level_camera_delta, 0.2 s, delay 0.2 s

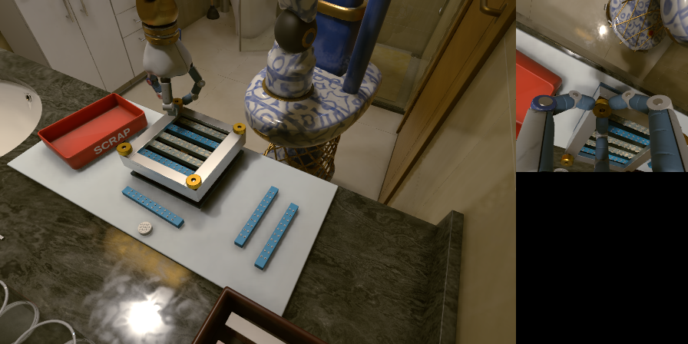R -160 399 515, 0 100 -1, 87 0 -50, 22, tips 0 -19 132, 16 9 133, -16 9 132. Camera 481, 3 77 64, 100 -4 0

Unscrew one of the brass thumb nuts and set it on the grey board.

R499500500500399501485t500501499i496496497m502499498
